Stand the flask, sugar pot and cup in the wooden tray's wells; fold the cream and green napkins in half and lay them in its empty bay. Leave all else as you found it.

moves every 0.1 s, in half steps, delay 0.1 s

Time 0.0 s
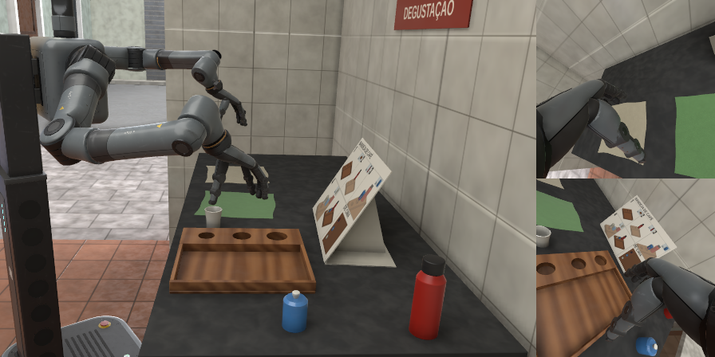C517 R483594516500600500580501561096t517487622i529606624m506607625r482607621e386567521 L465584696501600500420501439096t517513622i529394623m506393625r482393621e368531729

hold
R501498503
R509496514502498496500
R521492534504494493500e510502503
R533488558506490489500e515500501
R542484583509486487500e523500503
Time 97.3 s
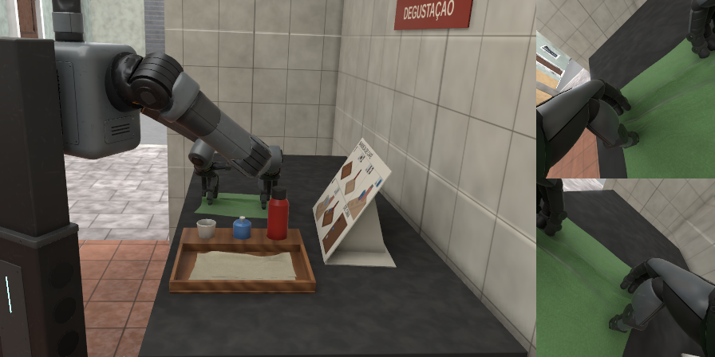C517 R500645655499600504502496600054t517501623i526571625m506574624r485572621e490577543 L453644657500600505497505400042t516486624i526429625m506427624r485429621e378547627

Rm500496500r500496500 Lt500489500m500505500
R501506503i500495500m500496500r500496500 L499508497t500496500i500505500r500505500
R501506498m500496500r500496500 L499508497503500499500t500496500m500498500
R500506496i499494500m500496501r500496500 L501508498t500495500i500505500r500505500
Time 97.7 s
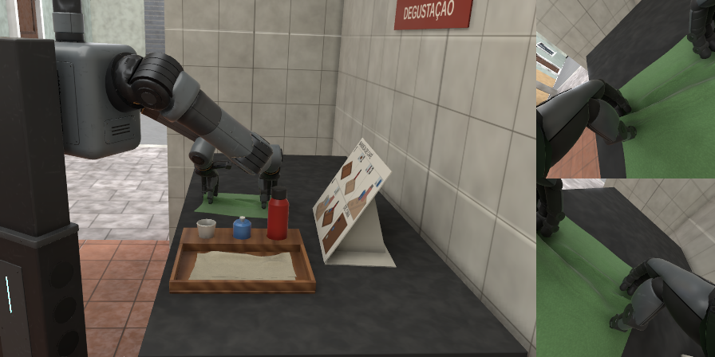C517 R500645655499600503502497600049t517503623i525568625m506569624r486567621e491575544 L453644656500600502497502400027t517476624i525434625m506432624r486434621e377548628

R500508496502500501500m500496500r500496500 L501508498504500502500
R502508496504500500500i499493499m500495500r500496500 L498508499504500502500t501495500i499505500r500505500
R502508496i499492500m500494500r500496500 L498508499t501494500i499505500r501506500
Ri499494500m500495500r500496500 Li499506500
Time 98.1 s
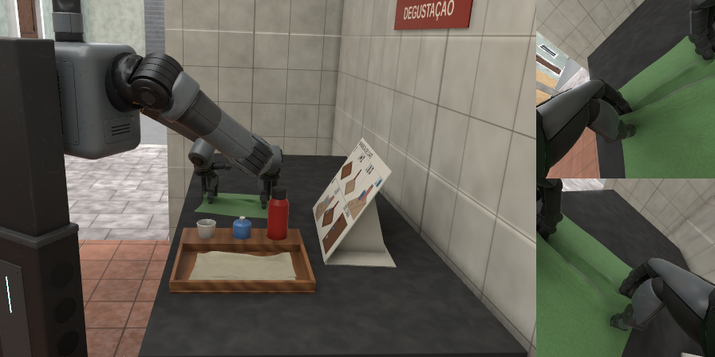C517 R500644655499600505502495600039t516506623i525560625m506562625r486562621e491576542 L453644655501600504497504400022t516472624i525440625m506428625r486440621e378547627

R501510498i499494500m500495500r500496500 L500510500t500494500i499506500r501506500
Ri499493500m500495500r500496500 Lt500493500i499506500r501506500
R499510497i499493500m500495500r500496500 L499510502i499506500r501506500
R500510496i499492499m500495500r500496500 L499510502t501492499i499506499r501506499
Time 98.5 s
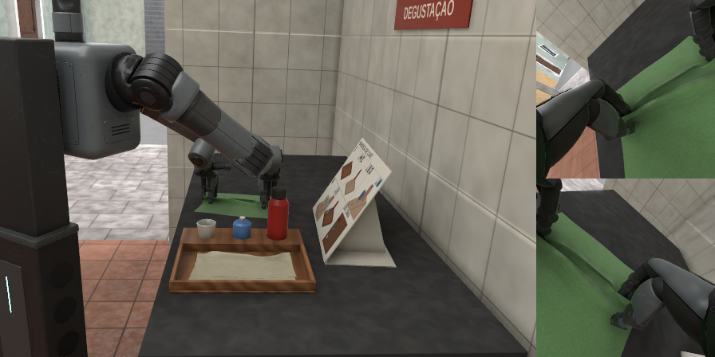C517 R500644654500600505502495600032t517507623i524554626m506557625r486557621e491576542 L453644655501600504497504400016t516469624i524446625m506428625r487446621e378547627

R502508496m500494499r500496500 L497508501t501491499i499506498r500505499
R502506496m500494500r500496500 L497506501t501491499
Rm500495500r500496500 Lt501491499r500502500
R500504496t500508500i500499500m500500499r501494500 L499504502t501490499
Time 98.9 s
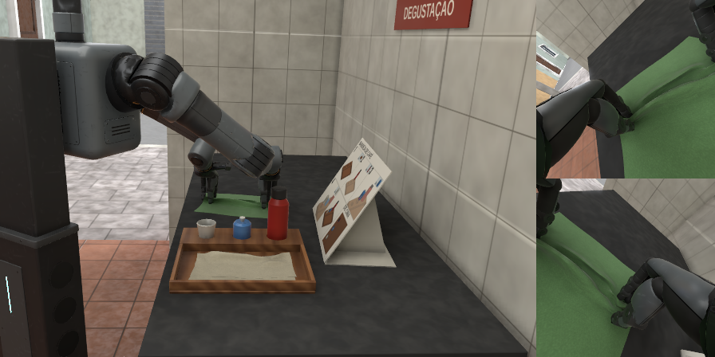C517 R500644653499600505502495600023t517509623i523546624m506550625r487553621e492576541 L453644654501600504497504400010t516466625i524451624m506428625r487452621e378547627

Rt501515500i500497499m500499499 Lt501489499i500502500
Rt501521498i499494497m500498498 Lt501489498i500502500r500498500
Rt501522497i499493497m500495499 Lt502487496i500505499m500503500r499493500
Rt501519497m500494499 Lt502482493i499510496m500506499r499494500
